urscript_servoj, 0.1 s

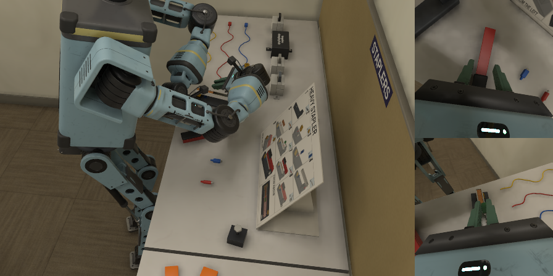R joints 69 6 -68 67 -73 82 -102, 384 99 98, -59 60 -54, 58 78 24, 12. L joints 93 -11 -117 110 -134 92 133, 299 -80 58, 51 2 -86, 4 -100 0, 43. Torso joints 484. Base. Camera 80 -1118 1087, 15 68 -72, 98 -21 0
servoj([1.1963, 0.1069, -1.1850, 1.1655, -1.2752, 1.4261, -1.7771]) # right
rq_move(228) # right
servoj([1.6277, -0.1880, -2.0442, 1.9173, -2.3380, 1.6009, 2.3179]) # left
rq_move(154) # left
set_torso([0.484])
set_base([0.000, 0.000, 0.0000])

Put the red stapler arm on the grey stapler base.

servoj([1.1983, 0.0898, -1.1885, 1.1276, -1.2687, 1.4529, -1.8250]) # right
rq_move(239) # right
